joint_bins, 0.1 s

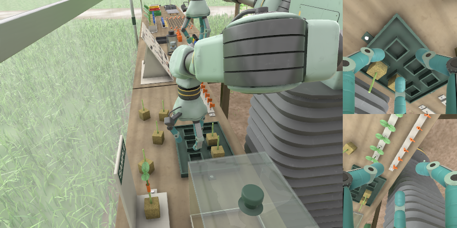R joints 115 71 -91 124 -117 131 8, 352 -347 291, 0 0 -100, -100 -1 0, 54, tips 0 -35 146, 30 18 147, -30 18 147. L joints 101 22 -113 108 -109 82 46, 450 70 107, -1 0 -100, 97 -23 -1, 53, tips 0 35 147, 30 -17 146, -30 -17 146. Torso joints 385. Base. Camera 520 596 539, -3 -84 -54, -99 8 -7

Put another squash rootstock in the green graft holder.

128 128 128 128 128 128 128 96 128 128 128 128 128 128 128 128 128 128 125 127 109 134 129 100 95 128 128 128 128 128 128 128 128 128 128 128 128 128
